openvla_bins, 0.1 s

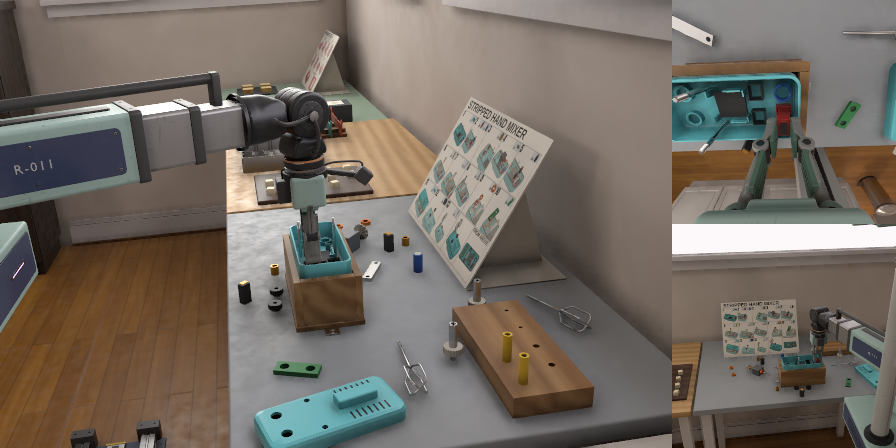R -39 45 1098, 7 93 36, 16 34 -93, 15. Base. Camera 562, -5 -93 -36

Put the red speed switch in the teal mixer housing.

128 128 128 128 128 128 66 128 128 128
